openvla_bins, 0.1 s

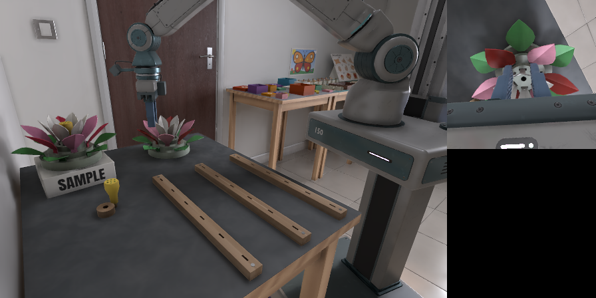R -208 -81 748, -1 93 37, -10 -37 93, 26. Base. Camera 1080, 2 -93 -37

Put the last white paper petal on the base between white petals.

128 129 128 128 128 128 58 128 128 128
